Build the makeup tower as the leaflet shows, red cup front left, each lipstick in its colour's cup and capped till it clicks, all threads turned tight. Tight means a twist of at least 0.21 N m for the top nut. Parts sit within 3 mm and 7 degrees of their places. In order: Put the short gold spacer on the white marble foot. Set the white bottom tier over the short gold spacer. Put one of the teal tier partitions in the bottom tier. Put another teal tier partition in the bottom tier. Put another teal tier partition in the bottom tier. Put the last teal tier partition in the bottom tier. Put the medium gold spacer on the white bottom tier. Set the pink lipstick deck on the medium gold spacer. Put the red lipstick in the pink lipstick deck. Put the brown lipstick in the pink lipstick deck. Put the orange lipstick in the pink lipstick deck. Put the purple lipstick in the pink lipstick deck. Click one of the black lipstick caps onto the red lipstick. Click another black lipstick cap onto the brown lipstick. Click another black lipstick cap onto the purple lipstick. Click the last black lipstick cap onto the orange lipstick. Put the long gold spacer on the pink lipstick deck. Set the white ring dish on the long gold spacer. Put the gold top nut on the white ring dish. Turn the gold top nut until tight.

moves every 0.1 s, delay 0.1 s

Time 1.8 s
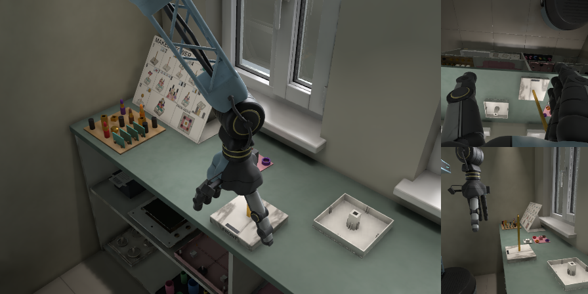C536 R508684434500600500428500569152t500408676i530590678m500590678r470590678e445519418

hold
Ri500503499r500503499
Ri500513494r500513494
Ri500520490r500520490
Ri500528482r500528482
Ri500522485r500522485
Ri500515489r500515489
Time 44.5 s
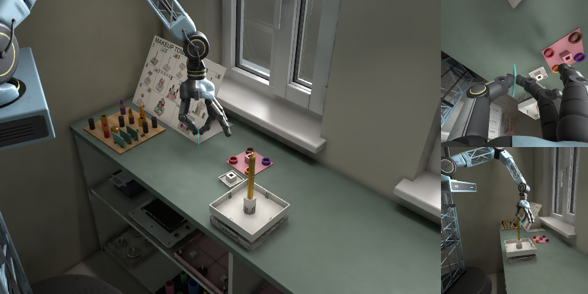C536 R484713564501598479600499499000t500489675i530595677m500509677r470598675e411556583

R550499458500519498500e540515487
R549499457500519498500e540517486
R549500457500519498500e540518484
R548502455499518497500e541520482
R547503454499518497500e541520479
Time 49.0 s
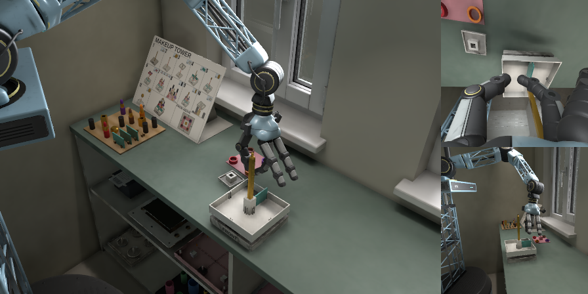C536 R523715520490598481572494431011t500481676i530624658m500515678r470624657e451573565

R457499546500506500500e461492526
R456501543501513500500e464492522
R456502542502518499500e466492519
R454504540503523498500e466492517
R452504539503527498500e465491516
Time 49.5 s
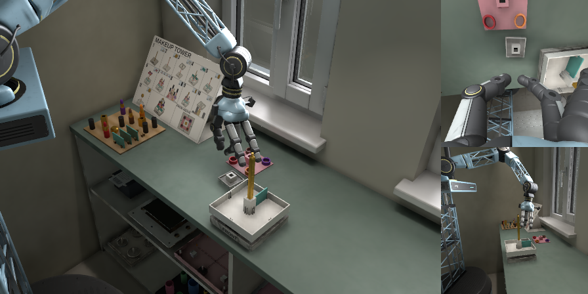C536 R501715544488598485556494417012t500481676i530625656m500516678r470624657e431567578

R451504537503530497500e464489514
R450505535503531497500e463490513
R449506533503532496500e459491513
R448506532502532496500e457491512
R447507530501533496500e455491511
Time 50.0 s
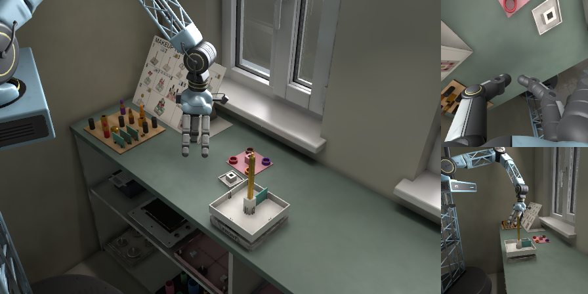C536 R475717563490599496503497400012t500481676i530625656m500516678r470624657e411563586

R446507528501532496500e452493510
R444508527500531496500
R444508526499529496500
R443508524499527496500e448495504
R443509521499522497500e448497503
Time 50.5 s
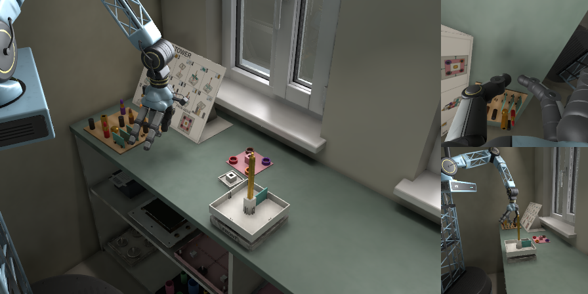C536 R446722579497600500448499415012t500481676i530625656m500516678r470624657e385559591

R441509520499515498500e451498501
R443509517499509499500e456498499
R446509514500504499500e461498497
R454508510e468499497
R465506507e477500497
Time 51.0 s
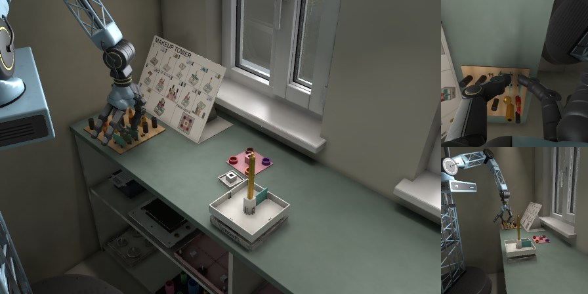C536 R417726588500600500431500427012t500481676i530625656m500516678r470624657e360557592

R478504504e486501498
R491502501
R498500500500500501500
hold
R500500500
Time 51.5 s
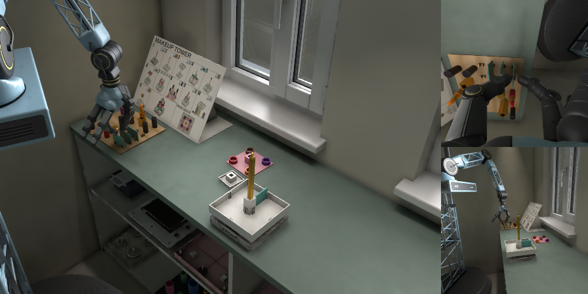C536 R409728589500600500431500427012t500481676i530625656m500516678r470624657e353557591

R499503500
R499509500
R499515499
R499519499e499518506
R499518500t500502500m500498500e498518506
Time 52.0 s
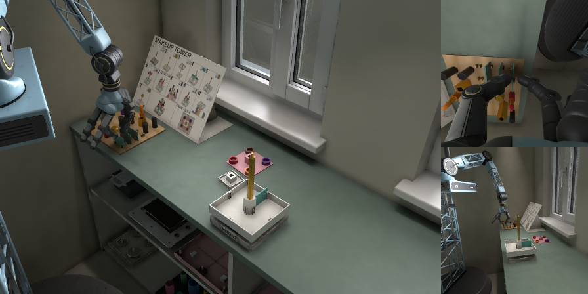C536 R408733589500600499431499427012t500481676i530625656m500516678r470624657e354560592

R499514500t500504500m500496500
R500508500t500504500
R501504500t500504500m500496500
R500502500t500504500m500496500
Rt500504500m500496500
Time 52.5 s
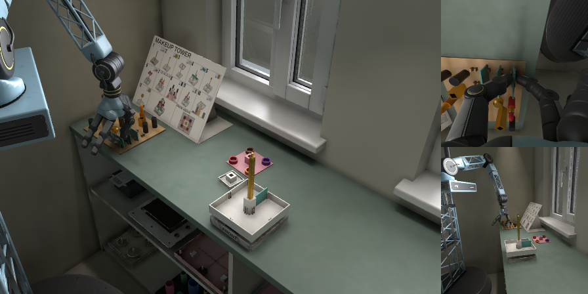C536 R408738590500600500431499427004t500485676i530625656m500512678r470624657e354567594

Rt500504500m500496500
Rt500502499i500499501m500497498
Rt500508496i500495505m500486493r500495504
R501496498t500515492i500493506m500475487r500493506
R502488493t500518491i500493506m500472485r500493506
